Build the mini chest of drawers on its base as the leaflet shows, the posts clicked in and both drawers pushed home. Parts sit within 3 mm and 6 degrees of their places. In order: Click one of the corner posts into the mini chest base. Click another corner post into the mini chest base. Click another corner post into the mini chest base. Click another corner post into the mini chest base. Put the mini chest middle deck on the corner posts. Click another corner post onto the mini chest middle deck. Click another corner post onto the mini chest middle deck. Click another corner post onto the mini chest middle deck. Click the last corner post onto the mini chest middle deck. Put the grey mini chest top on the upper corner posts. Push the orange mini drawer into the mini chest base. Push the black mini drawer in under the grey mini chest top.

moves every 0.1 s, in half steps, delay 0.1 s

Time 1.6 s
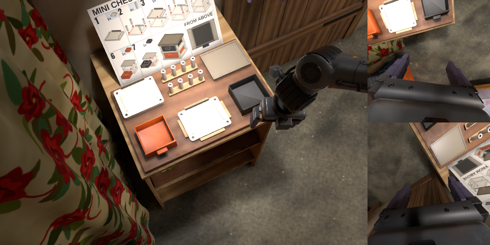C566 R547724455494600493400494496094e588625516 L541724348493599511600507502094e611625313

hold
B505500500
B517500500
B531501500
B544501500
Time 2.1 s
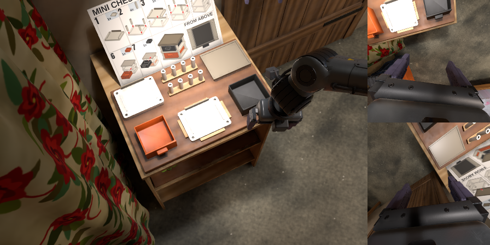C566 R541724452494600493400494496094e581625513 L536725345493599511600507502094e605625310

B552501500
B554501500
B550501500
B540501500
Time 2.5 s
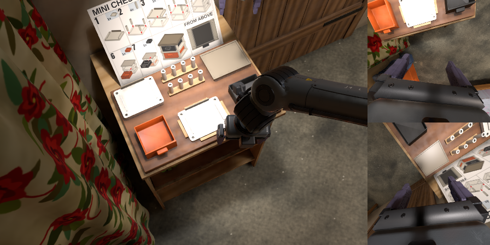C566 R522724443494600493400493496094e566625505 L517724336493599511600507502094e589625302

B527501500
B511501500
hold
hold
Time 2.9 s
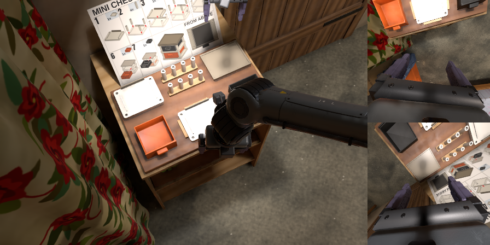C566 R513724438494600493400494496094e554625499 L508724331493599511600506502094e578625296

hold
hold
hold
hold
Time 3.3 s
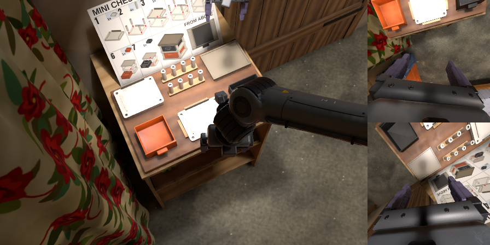C566 R514724438494600493400494496094e555625500 L509724331493599511600507502094e578625297

R501502497498500501500
R500508488494500501500
R498516476489500501500
R497524463482502505500
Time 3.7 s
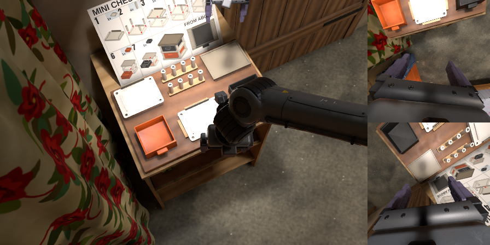C566 R514725437493599490400493496094e555626500 L508724331493599511600507502094e578625296

R497528451476504507500
R496530440473506509500
R492530433467508512500
R490526430463512512500
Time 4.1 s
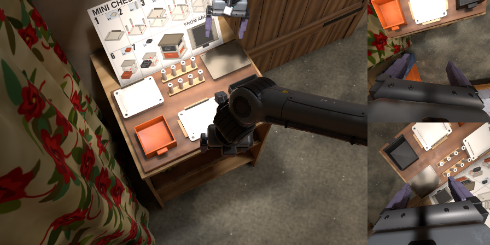C566 R513732423486594469401486503094e557639504 L508724331493599511600507502094e578625296

R487522429461520513500e537600525
R483516434460526515500e546606520
R480510440460530515500
R474506457461536513500
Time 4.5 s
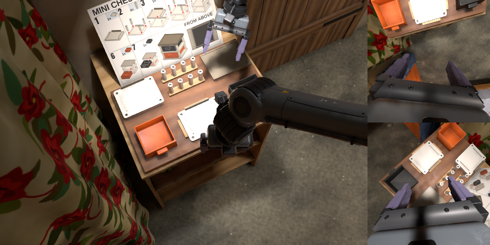C566 R510736410471582450405480522094e563654508 L508724331493599511600507502094e578626296

R471504473465542511500
R474504490469546511500
R473504506473548509500
R478508522475548505500
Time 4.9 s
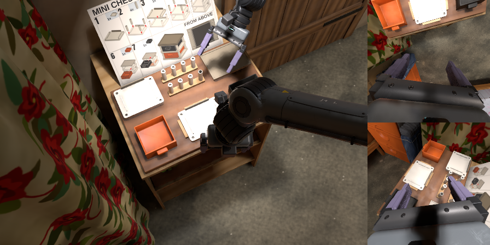C566 R503737406445563445422484560094e581679508 L508724331493599511600507502094e578625296

R484510532479546500500
R490514540483544498500e574554484
R494516542487542498500
R499518542489536497500
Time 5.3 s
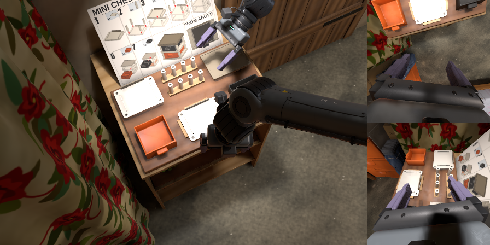C566 R501740413430557457444494582094e593688506 L508724331493599511600507502094e578625296

R502514536492530498500
R503512530496522498500e538524486
R504510519496514498500
R500504509499508498500
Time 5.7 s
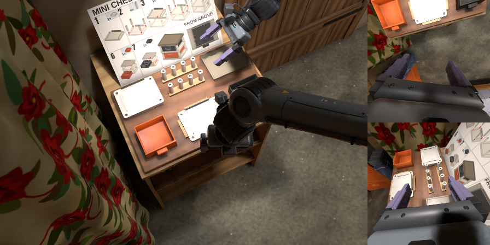C566 R501743421424557468461500592094e604695503 L508724331493599511600507502094e578625296

hold
hold
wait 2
R500506500 L500506500
R500514500e503514501 L500514500e500514500
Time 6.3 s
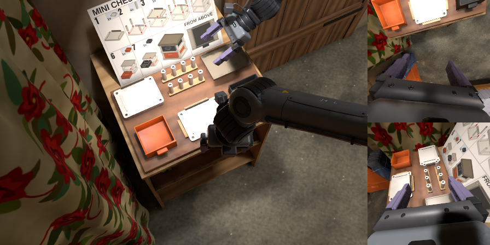C566 R501743421424557470463500593094e605696502 L508724331493599511600507502094e578626296

R501516502e501518502 L500518500e500518500
R501510502e499510503
hold
hold
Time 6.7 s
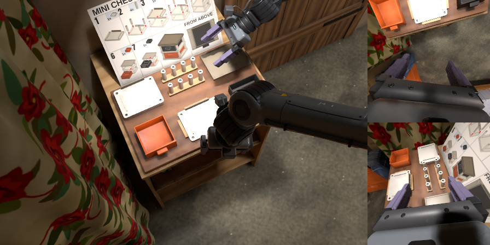C566 R501746421424557470463500593094e605698502 L508727331493599511600507502094e578628297

hold
R497510495500500500460
R490522490498500501460
R483540482498500501460
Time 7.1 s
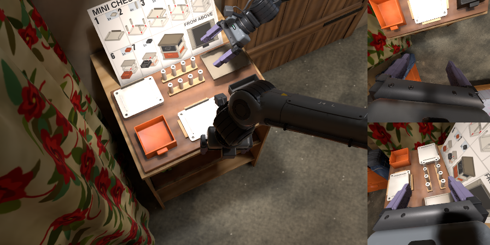C566 R501747421424557470463500593094e605699502 L508727331493599511600507502094e578628297

R477556476
R476560477500502500460
R477558483500502500462
R478554489
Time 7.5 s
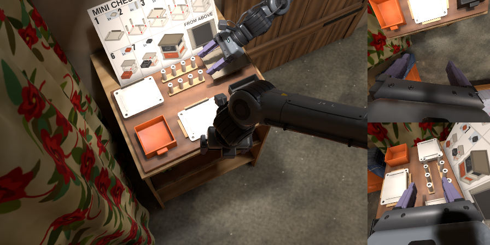C566 R496758417423557470464500593057e602707495 L508727331493599511600507502094e578628297

R479548491
R485534494
R492520498
R497512499
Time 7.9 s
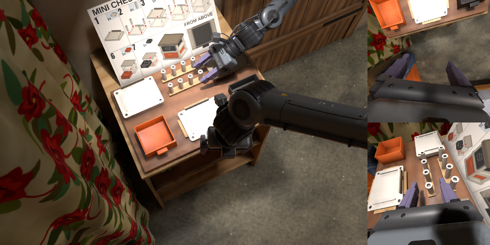C566 R492769414423557471464500593053e599713489 L508727331493599511600507502094e578628297

hold
R500502500
hold
hold
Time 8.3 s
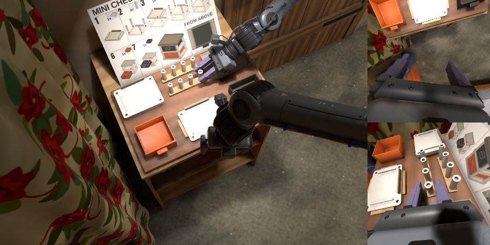C566 R491770414423557470464500593034e599713488 L508727331493599511600507502094e578628297

R500500500500500500466
hold
hold
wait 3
R500496500
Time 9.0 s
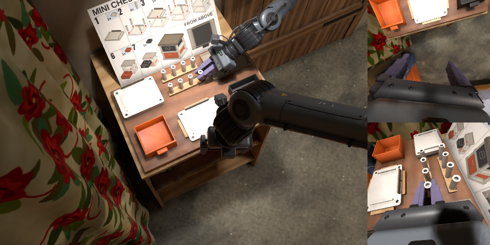C566 R491770414423557470464500593016e599713488 L508727331493599511600507502094e578628297

R500482500
R499466498e502492508
R498452488500498500500e497492506
R496444472500496500500e488496502
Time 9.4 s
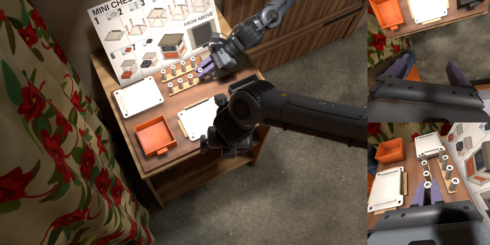C566 R491765414423557470464500593015e598712490 L508727331493599511600507502094e578628297

R493460442500494500500 L500500500
R490484414500490500500
R487496395500486500500
R486500393500486500500
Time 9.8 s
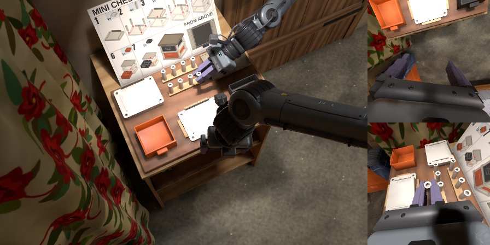C566 R490758399425557466458500591015e591717482 L508727331493599511600507502094e578628297

R487502392500486500500e464536428
R489502391500486500500e465534426
R489502391500486500500e460526426
R488504397500486500500e462520429
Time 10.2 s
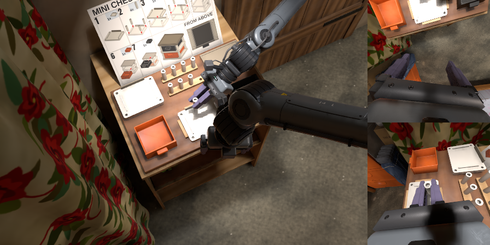C566 R487758375429557458449500586015e582724465 L508727331493599511600507502094e578628297

R491514415499488498500e473514440
R496524440499492498500
R498528469
R498524492
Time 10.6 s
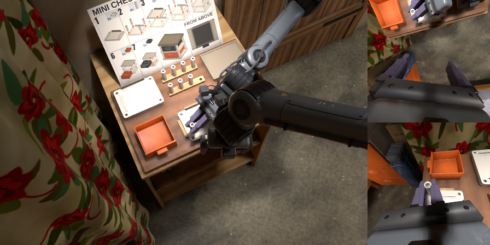C566 R485761359433557453443500582015e578726456 L508727331493599511600507502094e578628297

R500516500
R501508502
hold
hold
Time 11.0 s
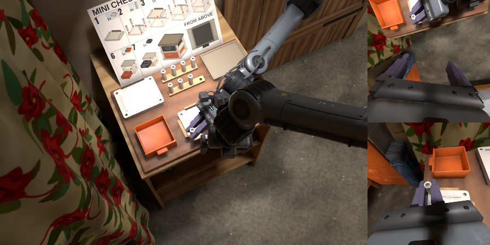C566 R485765358433557453442500582015e578727455 L508727331493599511600507502094e578628296

R500500500
hold
hold
R500506500
R498514501
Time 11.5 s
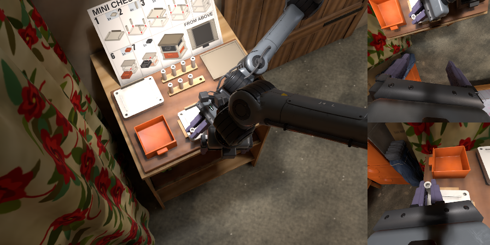C566 R485765358433557453443500582015e578727454 L508727331493599511600507502094e578628296

R498516501
R500516500
R502518499
R503516501
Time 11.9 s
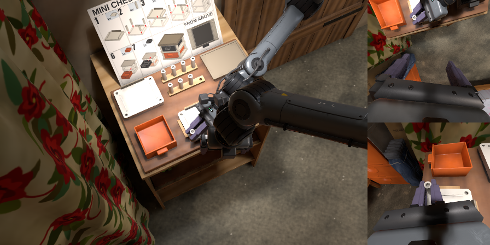C566 R484768358433557453443500582015e578727454 L508727331493599511600507502094e578628296

R504520502
R504526502
R505526502
hold
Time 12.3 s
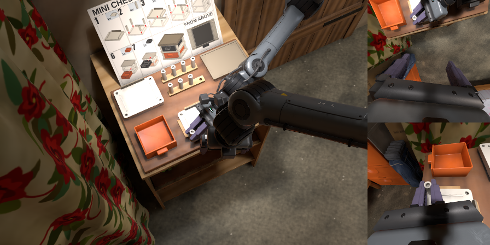C566 R484769358432556452443500582015e578727454 L508727331493599511600507502094e578628297

hold
R504514502
R501504502502500496519
R500502500
hold
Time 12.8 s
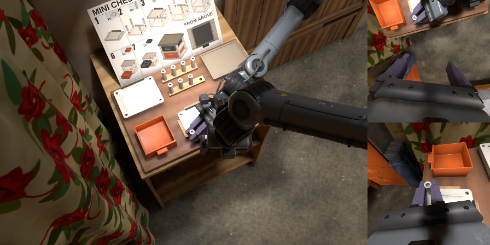C566 R484769358432556452443500582016e577727454 L508727331493599511600507502094e578628296

hold
hold
hold
R504482502e506500503
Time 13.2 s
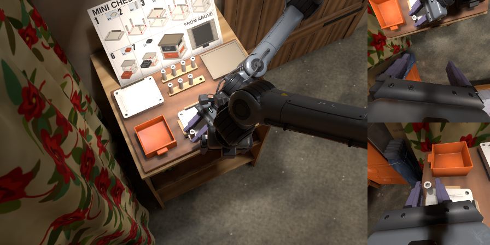C566 R484769358433557453443500582034e577727454 L508727331493599511600507502094e578628296

R508462507e509498511
R512446514e506496522
R512436525e505492534
R510452554500506500500e515490547
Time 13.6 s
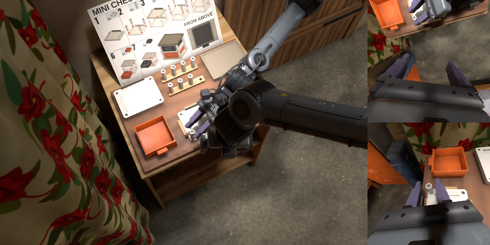C566 R486759360433557453442500582034e579726459 L508727331493599511600507502094e578628296

R509478580500510500500e526486559
R506496600500512500500e533480566
R504502608501514502500e537474569
R503506611501516502500e537470569
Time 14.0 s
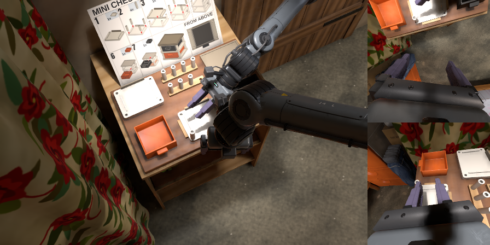C566 R488755379429557458449500586034e586722473 L508727331493599511600507502094e578628296

R505506610500516500500e536466567
R503506611500514500500e536462564
R503504611500514500500e539460561
R506504612500514500500e539458556
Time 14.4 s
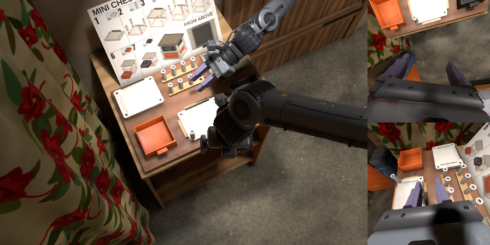C566 R489756400425557465458500591034e592715485 L508727331493599511600507502094e578628296

R504508608500514500500e536458548
R499514592500514500500
R494524570500510500500
R485544538500506500500
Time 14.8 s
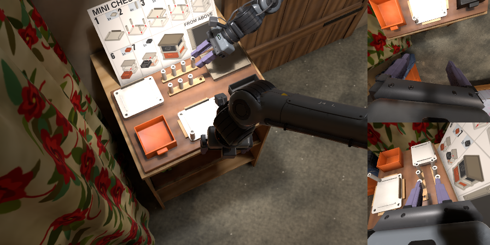C566 R489758425422557474469501595034e601706496 L508727331493599511600507502094e578628296

R477556513
R480548497
R489530497
R495516498
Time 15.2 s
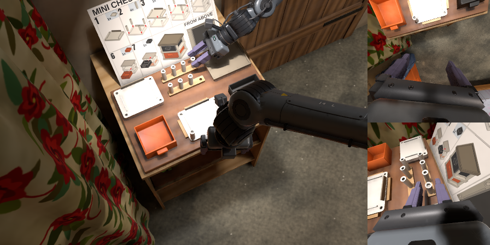C566 R485768428421557475470501595034e598710492 L508727331493599511600507502094e578628296

hold
R499502498
hold
hold
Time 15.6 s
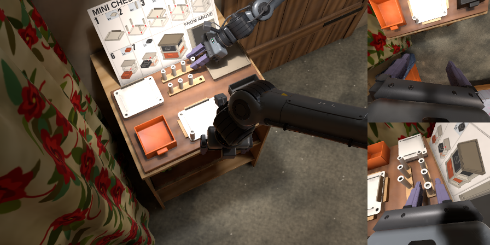C566 R485770428421557475470500595034e598710492 L508727331493599511600507502094e578628296

hold
R501500502500500500466
hold
R500500500
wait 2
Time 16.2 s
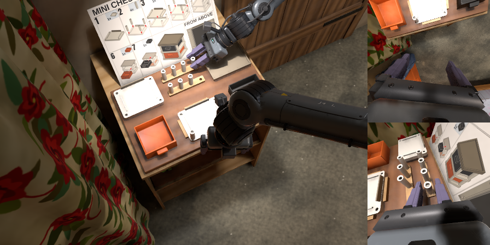C566 R485770428421557475470500595019e598710492 L508727331493599511600507502094e578628296

hold
hold
hold
R500492500
R500476500
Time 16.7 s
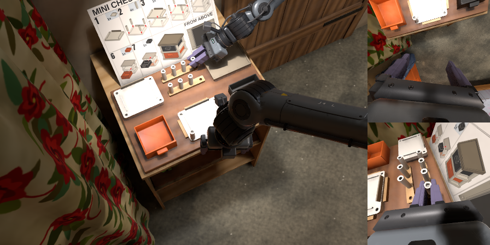C566 R485770428422557475470500595015e598710492 L508727331493599511600507502094e578628296

R502458495
R506444485e501490511
R512450464502496499500e499498503
R521472435502492499500e496512489
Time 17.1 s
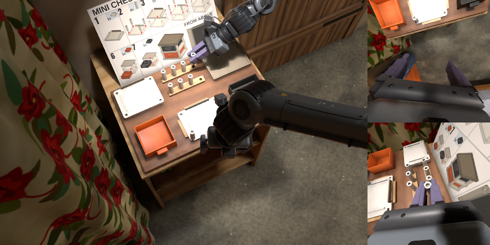C566 R486760426422557475470500595015e598708494 L508727331493599511600507502094e578628296

R521488412500488500500e489526472
R512496399498486501500e481536458
R492500397498486501500
R467502401500486500500
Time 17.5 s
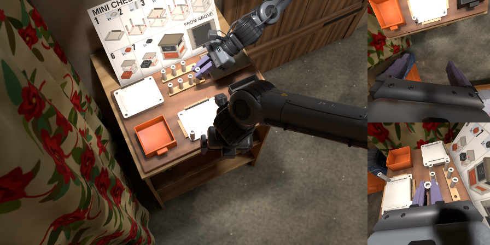C566 R488758403425557467460500592015e593715485 L509727331493599511600507502094e578628297

R451504408500488500500
R445502411500488500500e441530428
R454510423500488500500e451524434
R465522442500492500500
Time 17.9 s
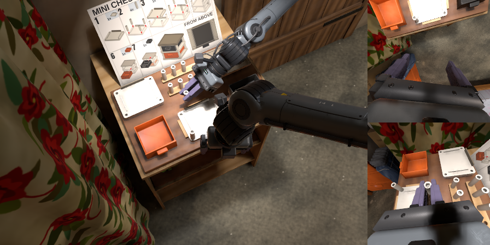C566 R478758385427557461453500588015e583721473 L508727331493599511600507502094e578628297

R479528466500494500500
R490526487
R499520498
R503512501
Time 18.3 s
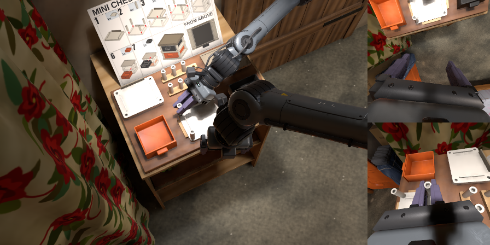C566 R474764379429557459450500586015e577723465 L508727331493599511600507502094e578628297

hold
R500502500
hold
hold
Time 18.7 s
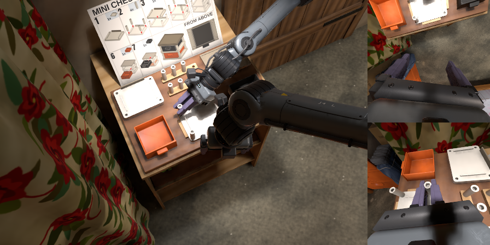C566 R475765379429557459450500586015e577723465 L508727331493599511600507502094e578628296

hold
R498506501
R498514501
R500516500
R501516502
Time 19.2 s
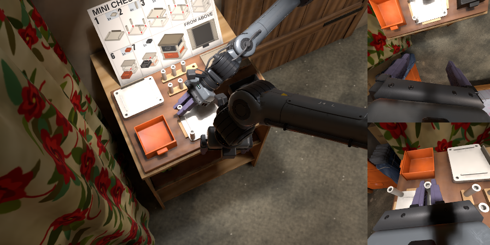C566 R474767379429557459450500586015e577723465 L508727331493599511600507502094e578628296

R501518502
R504526502
R504526500
R505524502
